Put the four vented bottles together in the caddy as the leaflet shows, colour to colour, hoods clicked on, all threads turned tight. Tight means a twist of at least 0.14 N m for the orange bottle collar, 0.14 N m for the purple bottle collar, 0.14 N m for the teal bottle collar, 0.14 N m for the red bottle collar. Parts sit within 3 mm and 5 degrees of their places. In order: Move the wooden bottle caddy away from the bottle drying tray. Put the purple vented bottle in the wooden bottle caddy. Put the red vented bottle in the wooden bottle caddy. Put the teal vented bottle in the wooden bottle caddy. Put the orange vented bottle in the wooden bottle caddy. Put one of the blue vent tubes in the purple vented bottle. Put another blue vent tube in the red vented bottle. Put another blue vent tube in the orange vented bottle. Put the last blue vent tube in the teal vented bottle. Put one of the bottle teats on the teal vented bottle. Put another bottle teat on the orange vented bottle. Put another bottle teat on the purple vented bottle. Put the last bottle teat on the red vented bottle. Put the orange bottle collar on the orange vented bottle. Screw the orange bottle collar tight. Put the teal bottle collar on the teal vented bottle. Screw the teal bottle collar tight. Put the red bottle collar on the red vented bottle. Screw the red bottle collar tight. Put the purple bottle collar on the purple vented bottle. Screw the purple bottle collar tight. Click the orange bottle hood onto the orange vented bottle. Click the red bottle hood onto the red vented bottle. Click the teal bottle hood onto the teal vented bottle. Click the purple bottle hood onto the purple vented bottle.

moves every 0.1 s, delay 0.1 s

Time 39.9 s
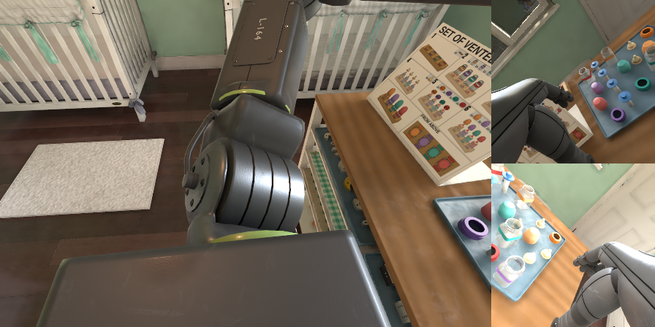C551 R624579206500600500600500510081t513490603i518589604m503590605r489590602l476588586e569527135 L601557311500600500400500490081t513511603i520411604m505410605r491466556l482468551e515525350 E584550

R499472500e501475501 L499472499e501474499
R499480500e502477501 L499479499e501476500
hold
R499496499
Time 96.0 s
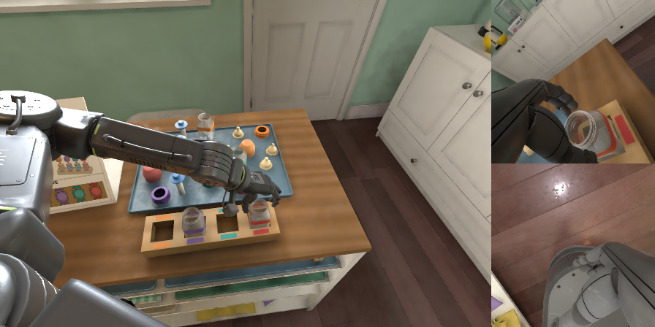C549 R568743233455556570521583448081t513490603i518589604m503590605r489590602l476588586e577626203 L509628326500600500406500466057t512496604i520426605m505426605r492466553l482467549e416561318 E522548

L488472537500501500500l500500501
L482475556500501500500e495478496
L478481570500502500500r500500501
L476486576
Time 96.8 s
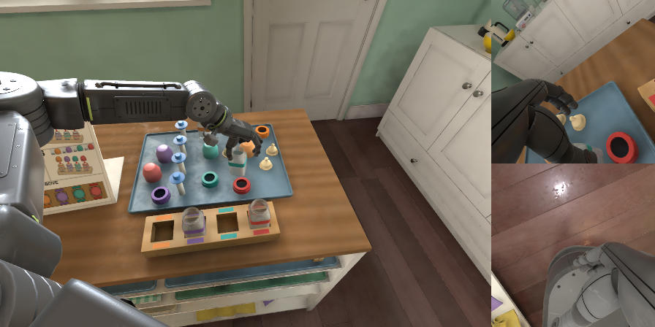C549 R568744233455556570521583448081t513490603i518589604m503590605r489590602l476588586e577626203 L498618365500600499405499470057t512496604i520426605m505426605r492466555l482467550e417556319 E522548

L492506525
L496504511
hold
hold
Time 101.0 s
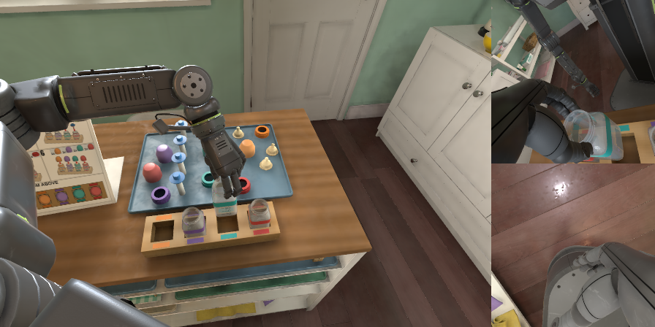C549 R568743233455556570521583448081t513490603i518589604m503590605r489590602l476588586e577626203 L489604322500600500441500580036t512486604i521437605m505437605r492466548l482466544e410555315 E522548

hold
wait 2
L499506500500499500500
L499514500500498500500
L499525499
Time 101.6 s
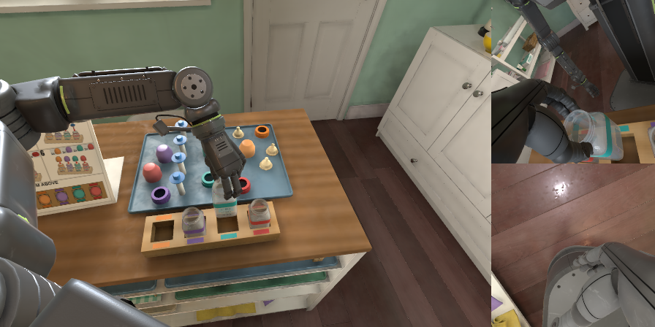C549 R568743233455556570521583448081t513490603i518589604m503590605r489590602l476588586e577626203 L489606323500600500440500580036t512486604i521437605m505437605r492466548l482466544e410556315 E522548

L499534499
L500540499
L500541499
L500537499e504511502
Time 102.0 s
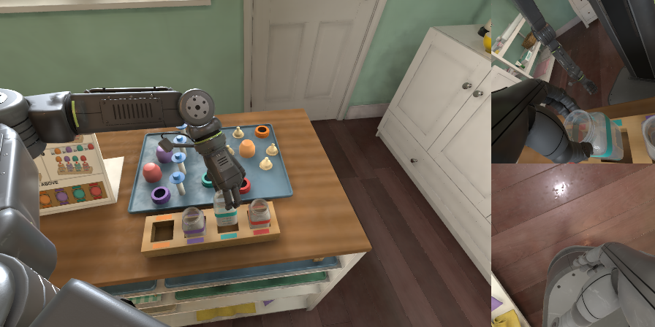C549 R568743233455556570521583448081t513490603i518589604m503590605r489590602l476588586e577626203 L489618323500600499439500579036t512486604i521437605m505437605r492466548l482466544e411560315 E522548

L500531499e504508502
L500524499
L499518499
L499512499
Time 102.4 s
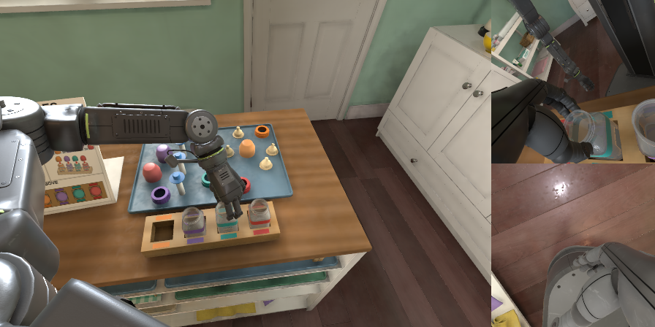C549 R568743233455556570521583448081t513490603i518589604m503590605r489590602l476588586e577626202 L489628323500600500439500579036t512486604i521437605m505437605r492466548l482466544e412563316 E522548

hold
L500501499
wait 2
L500500499t501491499i499505499m500504499
Lt500499500i500501500m500501500
Lt500501500i500499500m500499500
Lt500501500i500498500m500498500
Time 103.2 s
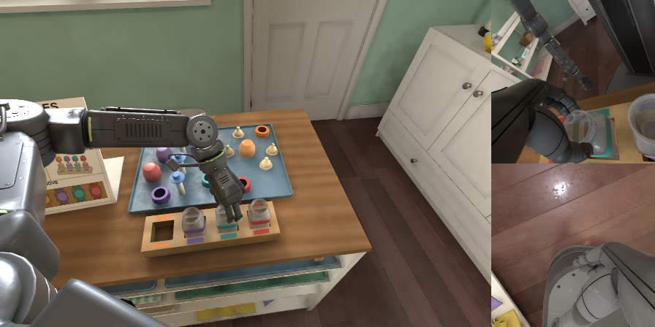C549 R568743233455556570521583448081t513490603i518589604m503590605r489590602l476588586e577626203 L489629322500600500439500579040t512488605i521435605m505435605r492466548l482466544e412564316 E522548

Lt500502500i500497500m500498500
Lt500502500i500497500m500497500
L500499499t500508500i500492500m500492500r500500502l500500501
Lm500492500r500501503l500501504
Lt500505500r500501503
Li499498500r500500505
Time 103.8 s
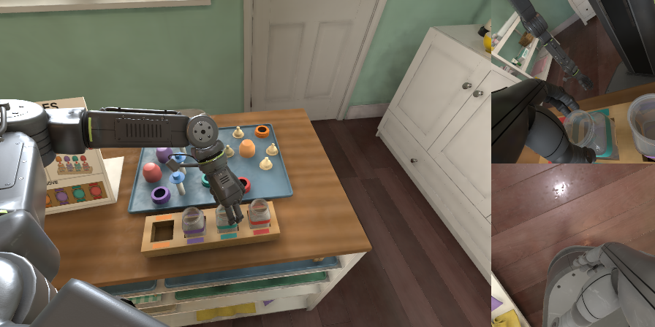C549 R568743233455556570521583448081t513490603i518589604m503590605r489590602l476588586e577626203 L489629322500600500439500579055t512495605i521428606m505427605r492466550l482467546e412564316 E522548

Lr500499503
Lr500499503l501500501
L499492501500497500500r500500502l500500501
L499479503500492500500l500500501
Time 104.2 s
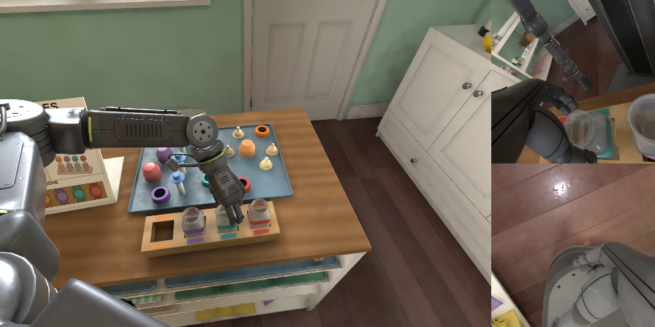C549 R568743233455556570521583448081t513490603i518589604m503590605r489590602l476588586e577626202 L489629322500600500439500579057t512496605i520426606m505426605r492466554l482467548e412563316 E522548

L496468514500483500500l500500501
L492463530500473500500l500500501
L488466545500465500500
L485473556500461500500
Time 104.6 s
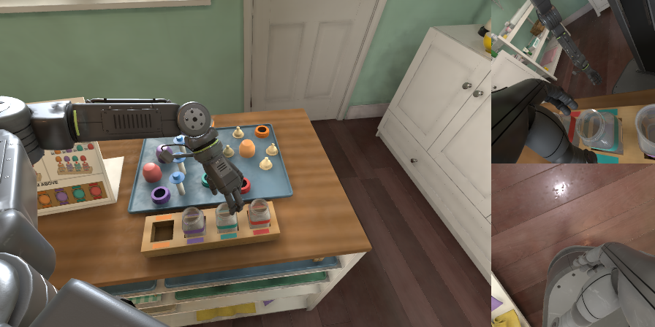C549 R568743233455556570521583448081t513490603i518589604m503590605r489590602l476588586e577626203 L487619329500600500423500564057t512496605i520426606m505426605r492466555l482467549e407560313 E522548

L483481562500460500500e491490494
L482487565501459500500
L482491566501459500500
L482494566501459500500
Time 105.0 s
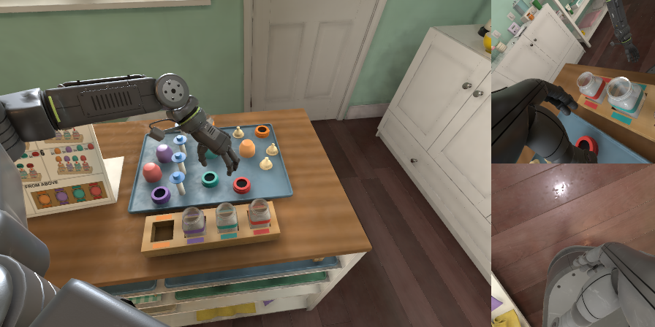C549 R568743233455556570521583448081t513490603i518589604m503590605r489590602l476588586e578626202 L482613350500600499403500523057t512496605i520426606m505426605r492466555l482467549e405557311 E522548

L482496566501459500500
L482499566501459500500
L483501566502459500500e514496512
L483503566502459500500
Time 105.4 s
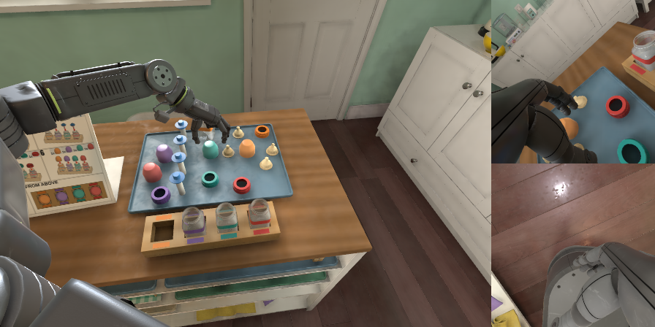C549 R568743233455556570521583448081t513490603i518589604m503590605r489590602l476588586e578626202 L476612372500600499403500476057t512496605i520426606m505426605r492466555l482467549e408556313 E522548

L483504567502459501500
L483506567501459501500
L483508565501459501500
L483512563502460501500
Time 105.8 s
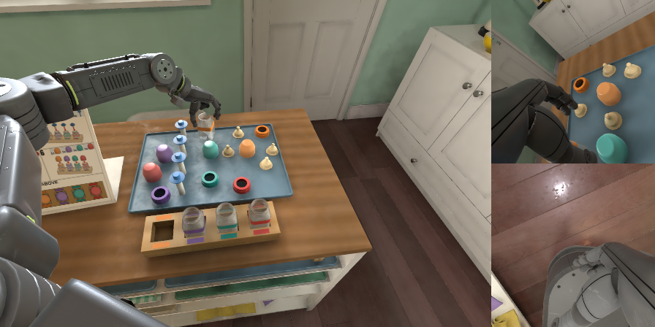C549 R568743233455556570521583448081t513490603i518589604m503590605r489590602l476588586e578626202 L471613395500600498425499434057t512496605i520426606m505426605r492466555l482467549e417556319 E522548

L485513555502464501500
L489515543502471501500
L493513528502480501500
hold
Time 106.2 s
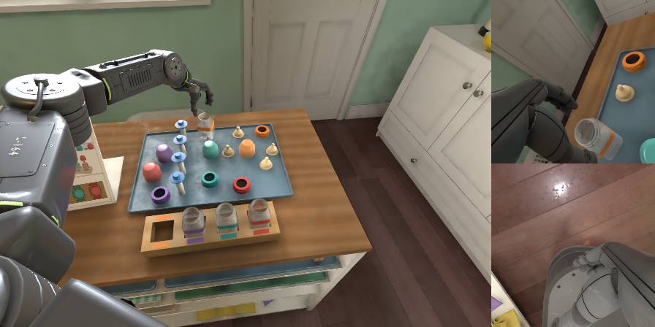C549 R568743233455556570521583448081t513490603i518589604m503590605r489590602l476588586e578626202 L466618413501600499456499410057t512496605i520426606m505426605r492466555l482467549e431559325 E522548

hold
hold
hold
hold
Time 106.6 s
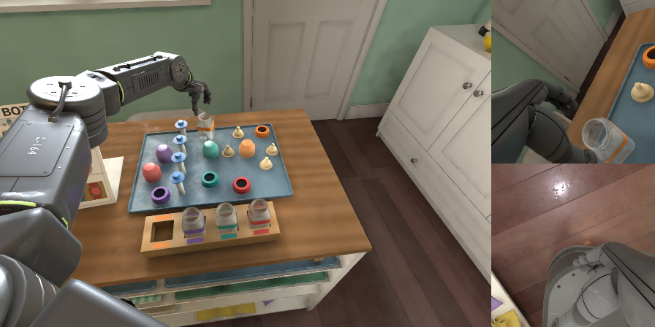C549 R568743233455556570521583448081t513490603i518589604m503590605r489590602l476588586e578626202 L465619415500600500462500408057t512496605i520426606m505426605r492466555l482467549e432560325 E522548

hold
L501512500
L502523500
L502530500
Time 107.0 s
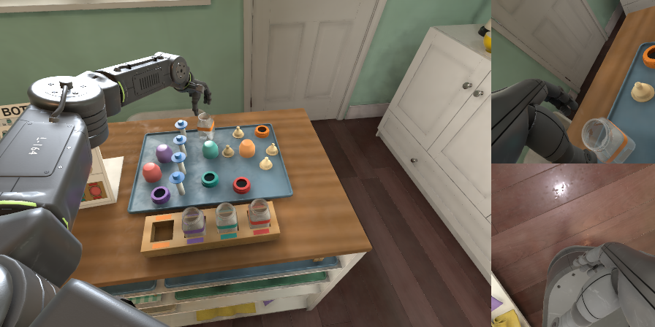C549 R568743233455556570521583448081t513490603i518589604m503590605r489590602l476588586e578626202 L466621416500600500462500408057t512496605i520426606m505426605r492466555l482467549e434562326 E522548

L501528499
L501518498
L500509498
hold
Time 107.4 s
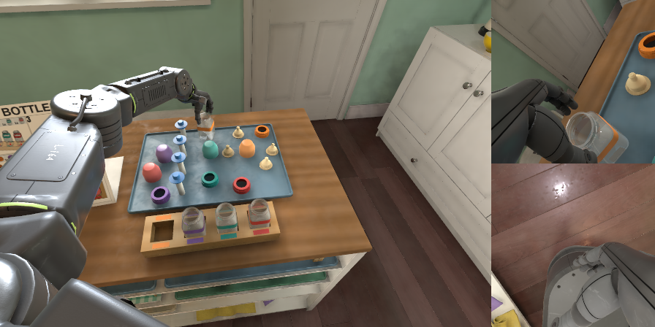C549 R568743233455556570521583448081t513490603i518589604m503590605r489590602l476588586e578626202 L466630416500600500462500408057t512496605i520426606m505426605r492466555l482467549e437567325 E522548

hold
L500499499
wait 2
Lt501495500i500505500m500506500
Lt501489500i500510500m500511500
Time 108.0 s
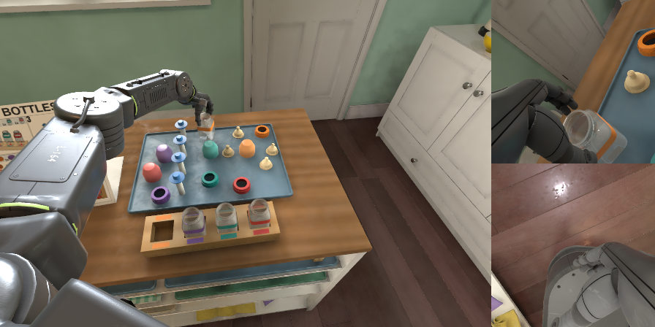C549 R568743233455556570521583448081t513490603i518589604m503590605r489590602l476588586e578626202 L466631416500600500462500408057t512496605i520427606m505426605r492466555l482467549e437567325 E522548

Lt500489500i500511500m500512500
Lt500489500i500512500m500512500
Lt500497500i500503500m500501500
Lt501494499i500502499m500502499
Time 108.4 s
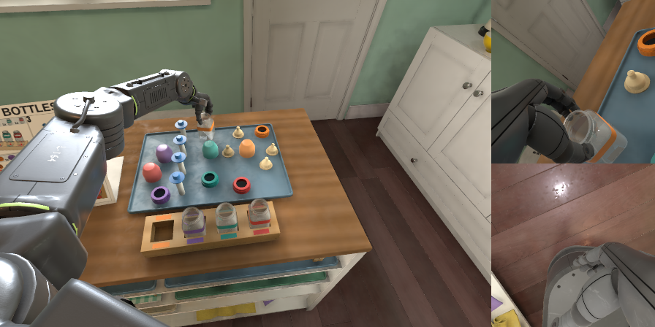C549 R568743233455556570521583448081t513490603i518589604m503590605r489590602l476588586e578626202 L466630416500600500462500408038t512488605i520437606m505438606r492466555l482467549e437567325 E522548

Lt501486498i499504499m500504498r500500498l501499498
Lt501481496i499508498m500508497
L500491498500501500500t501483496r500500497e499492501
L500477496500504500500t501481496i499511498m500511497l500500498
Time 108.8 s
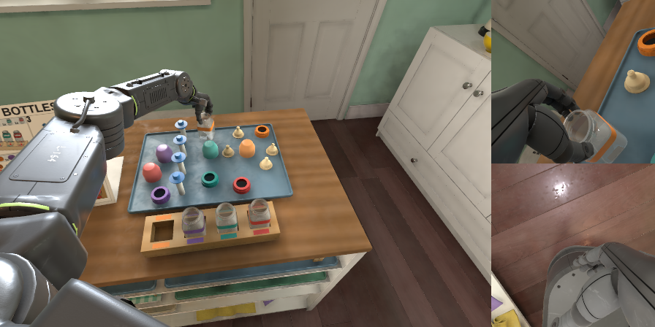C549 R568743233455556570521583448081t513490603i518589604m503590605r489590602l476588586e577626202 L466631416500600500462500408036t513486605i520436605m505437605r492466554l482467548e437566325 E522548

L498463486500509500500r500500498
L495454469500515500500r500500498l500500498
L492453452500521500500r500500498l500500498
L489456440500524500500
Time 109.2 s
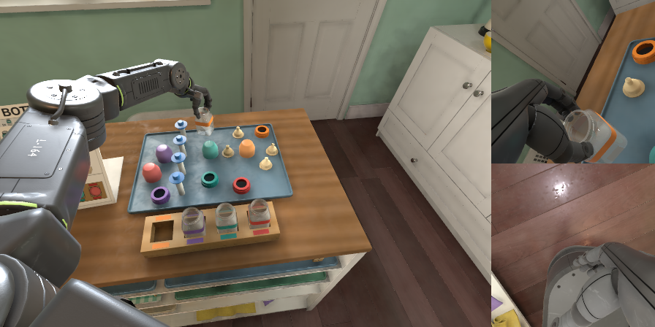C549 R568743233455556570521583448081t513490603i518589604m503590605r489590602l476588586e577626202 L465619410499600501451500413036t513486604i520437605m505437605r492466551l482467546e423557322 E522548

L488463432499525500500r500500498l500499498e439484464
L488469429499525500500e444488460
L489474426498525499500
L489478425498526499500t502481496r499499499l500499499
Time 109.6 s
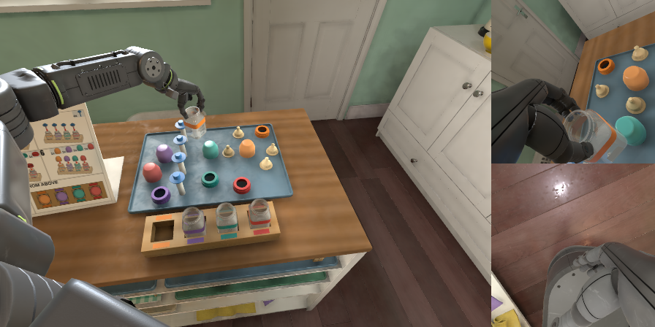C549 R568743233455556570521583448081t513490603i518589604m503590605r489590602l476588586e578626202 L461607389499600502429501430036t513486604i520437605m506438605r492466549l482466544e403552309 E522548

L488481424498526500500
L488484424498526500500
L488487424499525500500
L488489424499525500500r500499499
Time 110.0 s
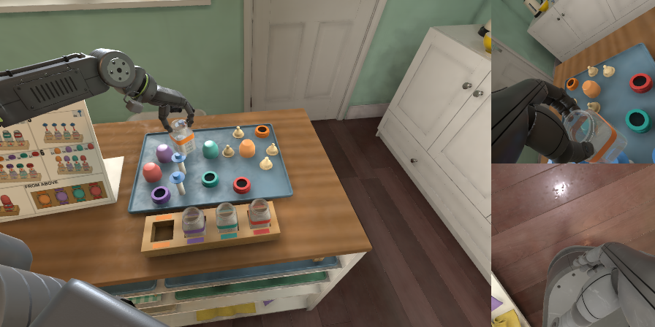C549 R568743233455556570521583448081t513490603i518589604m503590605r489590602l476588586e578626202 L457601364499600501412500453036t513486604i520437605m505438605r491466548l482465543e389554294 E522548

L488491423498526500500
L488494423498526500500
L488498424498526500500e482511451
L488503425498525500500
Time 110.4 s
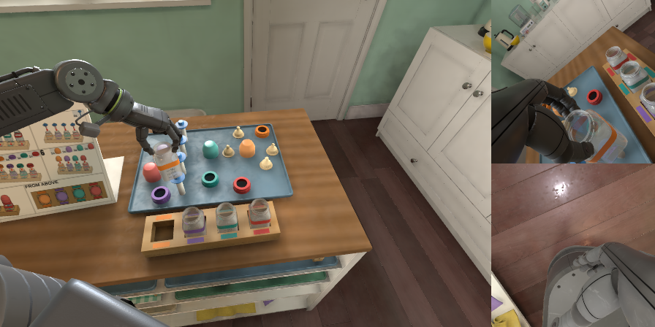C549 R568743233455556570521583448081t513490603i518589604m503590605r489590602l476588586e578626203 L453599339500600501402500480036t513486604i520437605m505438605r491465547l482465543e381556278 E522548

L490509435499522500500
L493514451499518500500
L496514469498512500500
L498510484498507500500
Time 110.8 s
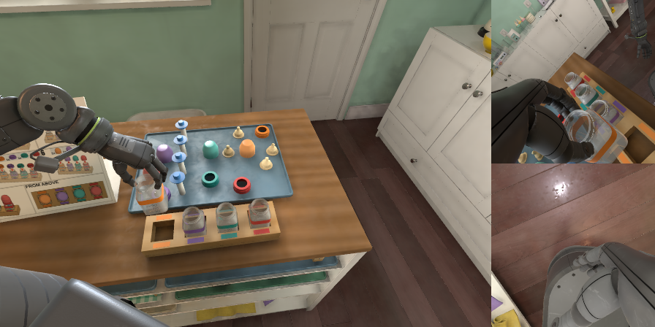C549 R568743234455556570521583448081t513490603i518589604m503590605r489590602l476588586e578626203 L449602320500600501400500504036t513486604i520437605m505438605r491465547l482465543e378559267 E522548

hold
hold
hold
L500499499
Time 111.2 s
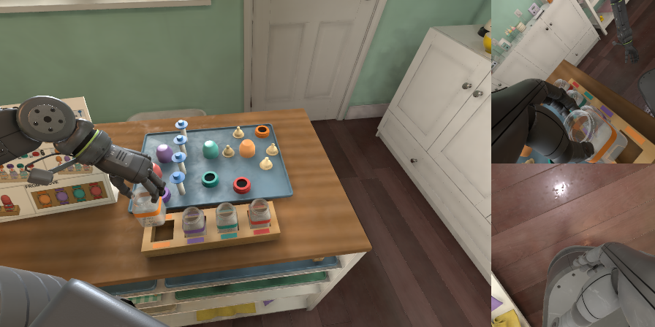C549 R568743234455556570521583448081t513490603i518589604m503590605r489590602l476588586e578626203 L449604317500600500400500508036t513486604i520437605m505438605r491465547l482465543e378559266 E522548

L500500499
L500506501
L500514501
L500525501
L500534500
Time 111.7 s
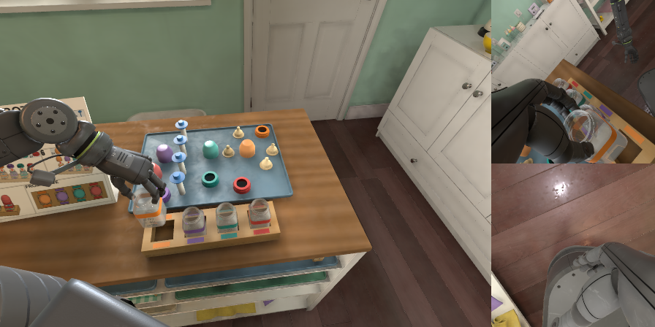C549 R568743234455556570521583448081t513490603i518589604m503590605r489590602l476588586e578626203 L449607317500600500400500508036t513486604i520437605m505438605r491465547l482465543e378559267 E522548

L500539500
L501541499
L501537499
L500531499
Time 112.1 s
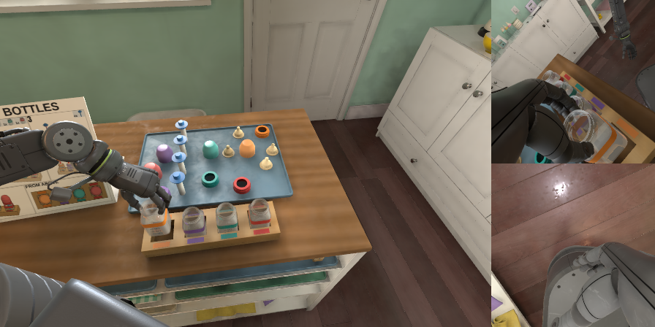C549 R568743234455556570521583448081t513490603i518589604m503590605r489590602l476588586e578626203 L449620318500600499400500508036t513486604i520437605m505438605r491465547l482465543e379558270 E522548

L500524499
L500519499e501503504
L500512499
hold
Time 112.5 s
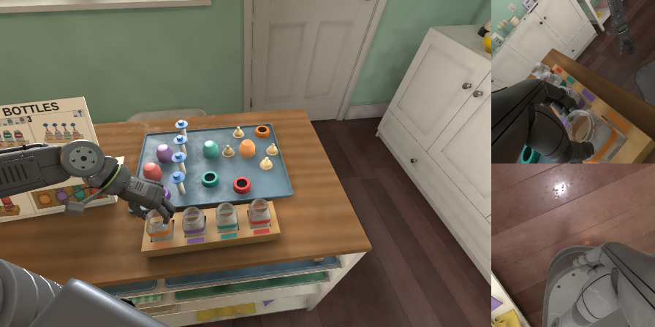C549 R568743234455556570521583448081t513490603i518589604m503590605r489590602l476588586e578626203 L449629317500600500400500508036t513486604i520437605m505438605r491465547l482465543e379559272 E522548

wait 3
Lt500490499i499505499m500505499
Lt499500500i500501500m500501500
Lt500501500i500499500m500499500
Lt500501500i500498500m500498500
Lt500501500i500497500m500498500
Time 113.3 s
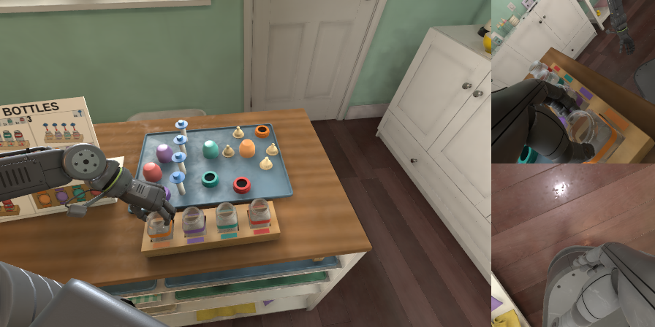C549 R568743234455556570521583448081t513490603i518589604m503590605r489590602l476588586e578626203 L449629318500600500400500508040t513489605i520435605m505436605r491465547l482465543e379559272 E522548

Lt500502500i500497500m500497500
Lt500508500i500492500m500491500r500501503l500502502
Lt500507500i500492500l501502503
Lt500505500r500502504l500502505
Lt500501500r500501505
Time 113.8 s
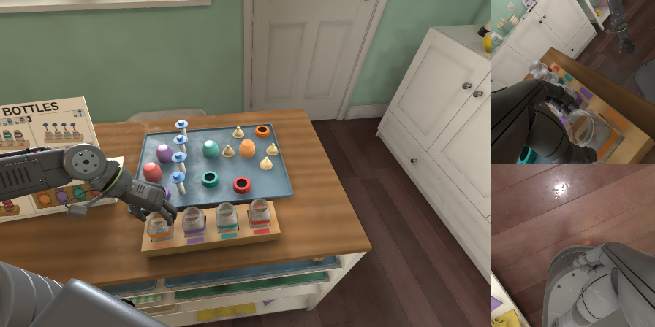C549 R568743234455556570521583448081t513490603i518589604m503590605r489590602l476588586e578626203 L449629317500600500400500508055t513495605i520427605m506428605r492466550l482467545e379559272 E522548

Ll500501502
Lr500499503l501500501
L501492503500501500500r500500501l501500501
L502481509500502500500r500500501
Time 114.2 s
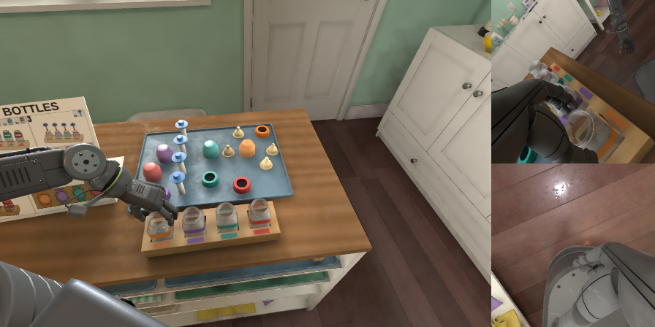C549 R568743234455556570521583448081t513490603i518589604m503590605r489590602l476588586e578626203 L449629318500600500400500508056t513495605i520426605m506427605r492466555l482467548e379559272 E522548

L504474525500504500500r500500501l500500501
L506473546501506500500l500500501
L509478563501507500500l500500501
L510485572501508500500
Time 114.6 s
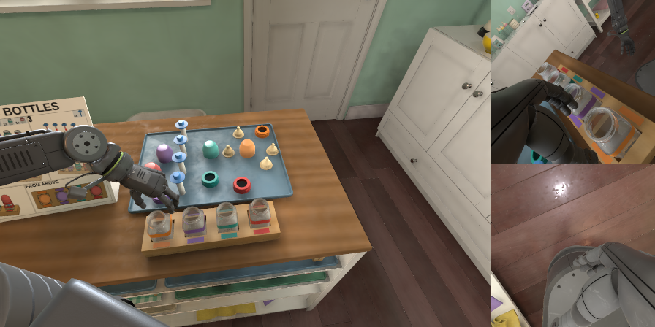C549 R568743234455556570521583448081t513490603i518589604m503590605r489590602l476588586e578626203 L450622328500600500401500513056t513495605i520426605m506427605r492466556l482467549e383557282 E522548

L510492567500507500500
L509499553501506500500
L506502535
L503503518
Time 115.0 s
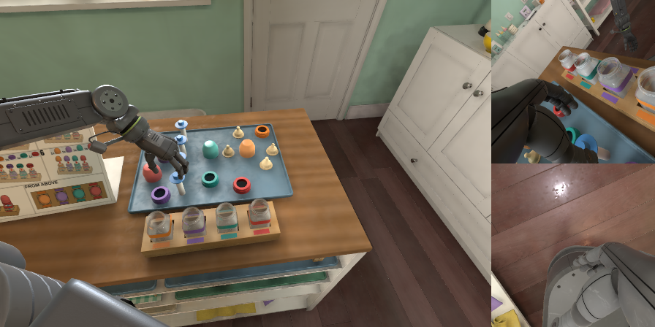C549 R568743233455556570521583448081t513490603i518589604m503590605r489590602l476588586e578626202 L453619348500600499402500521056t513495605i520426605m506427605r492466556l482467550e392555298 E522548

L501501507
hold
hold
hold
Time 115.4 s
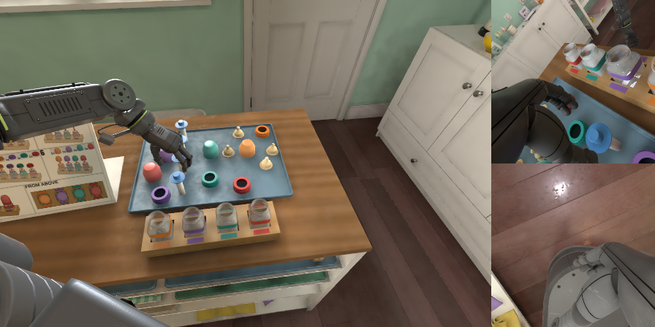C549 R568743233455556570521583448081t513490603i518589604m503590605r489590602l476588586e578626202 L454620352500600500402500522056t513495605i520426605m506427605r492466556l482467550e394556300 E522548

L500511498500500500500t500495500i500506500m500506500
L500521498t500490500i500511500m500511500
L500527498t500489500i500512500m500512500e505502508
L500525499t500490500i500505500m500505500
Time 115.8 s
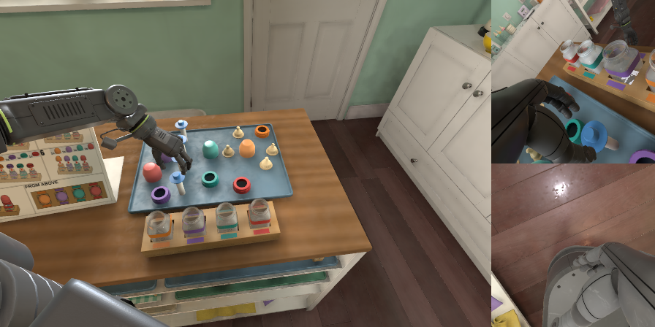C549 R568743233455556570521583448081t513490603i518589604m503590605r489590602l476588586e578626202 L454626352500600500402500522039t513487605i520436605m506436605r492466556l482467550e395556301 E522548

L500517499t500497500i500504500m500504500
L500508499500500500500t500497500
Lt500497499i499504499m500504499r500500499
Lt500498500i500501500m500501500r500500499
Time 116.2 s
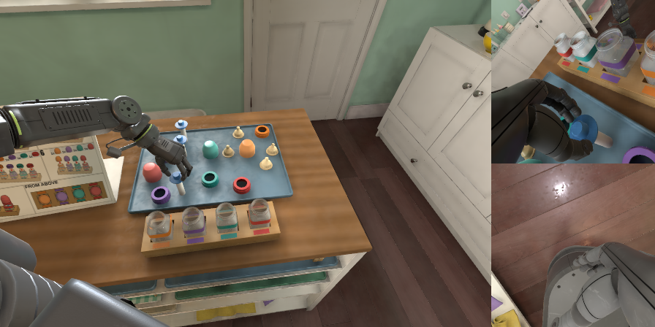C549 R568743233455556570521583448081t513490603i518589604m503590605r489590602l476588586e578626202 L454630352500600500402500522029t513482605i520440605m505440605r492466556l482467550e396557302 E522548

Lr500499500
Lm500499500r500500501
Lt500495500i500505500m500505500
Lt500494500
Lt500494500i500505500m500505500
Lt499495500i500505500m500505500
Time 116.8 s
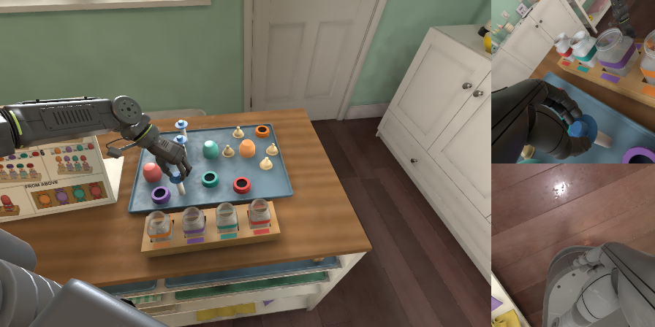C549 R568743233455556570521583448081t513490603i518589604m503590605r489590602l476588586e578626202 L454630352500600500402500522020t513477605i520444605m505445605r492466556l482467550e396557302 E522548

Lt499495500i500505500m500505500
Lt499500500i500505500m500501500
hold
Lt501492498i499502499m500504499r500500499
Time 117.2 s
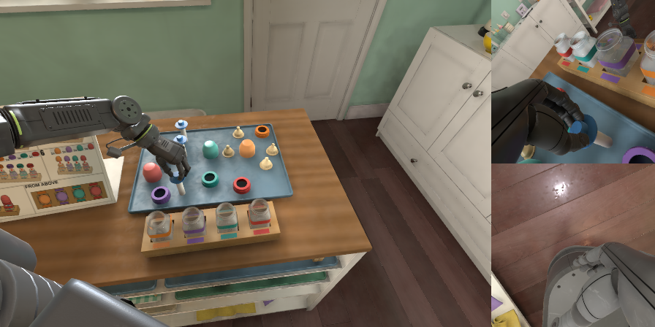C549 R568743233455556570521583448081t513490603i518589604m503590605r489590602l476588586e578626202 L454630352500600500402500522015t512476605i521449606m506447606r492466556l482467550e396557302 E522548

Lt502486496i499503498m499506498r500500497l500500498
Ll501500498
L500492499i499505499
L500479499t500489497r500500498l501499498
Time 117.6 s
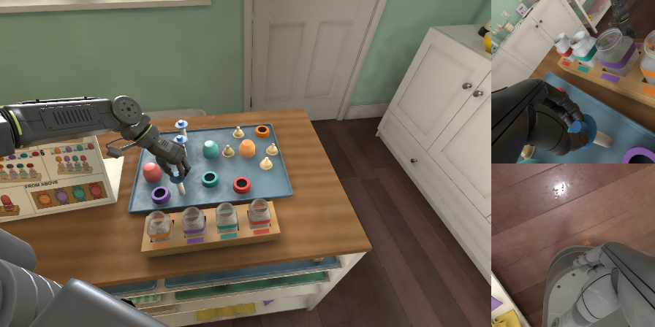C549 R568743233455556570521583448081t513490603i518589604m503590605r489590602l476588586e578626202 L453630352500600500402500522013t513473605i520448605m505447606r492466553l482467548e396557302 E522548

L500461499t500490497m500506497r500500498
L501444499r500500498l500500498
L504435492
L509436480t500487496i499506498m500507497r500500498l500500498
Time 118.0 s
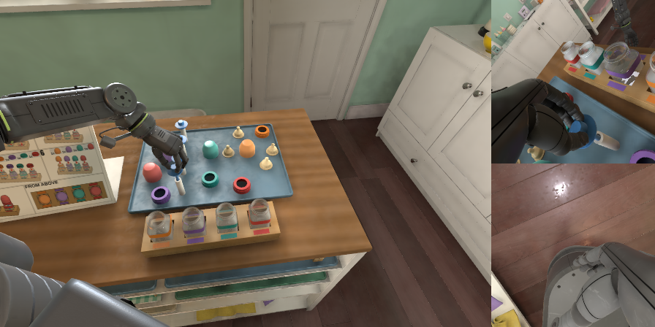C549 R568743233455556570521583448081t513490603i518589604m503590605r489590602l476588586e578626202 L454617352500600500402500522013t513473605i520449606m505448605r492466551l483467546e393554299 E522548

L517448464t501486495r500500498
L524465449t501485495i499507497m500508497r500500498l500499498
L528484439r500499498
L530499436
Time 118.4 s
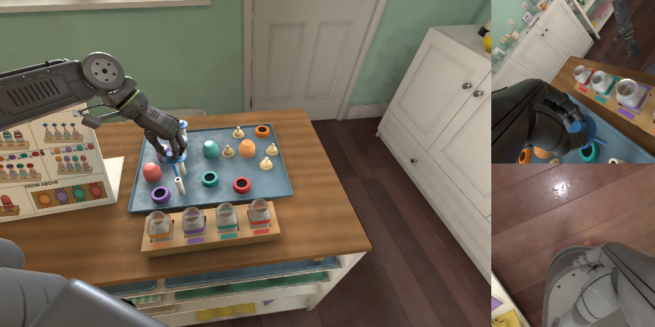C549 R568743233455556570521583448081t513490603i518589604m503590605r489590602l476588586e578626202 L459601340500600501402500522012t513473604i520449605m505448605r492466549l482466544e388554291 E522548

L527508442l500499499
L522512455499501500500
L514512469r499499499
hold
